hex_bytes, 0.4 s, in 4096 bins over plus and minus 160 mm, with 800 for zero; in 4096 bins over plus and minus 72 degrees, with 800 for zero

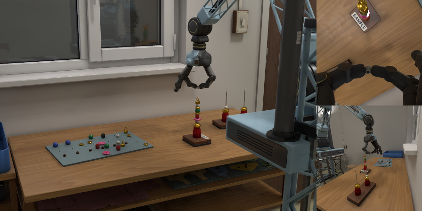R 181 407 1819, -1 100 0, -97 -1 25, 9, tips 0 -19 158, 30 94 176, 0 13 160, -30 95 176. Base. Camera 629, 0 26 97, 100 0 0

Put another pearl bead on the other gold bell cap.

4B14AC73E802802893FFF800800800800800800800800800800800800800800800
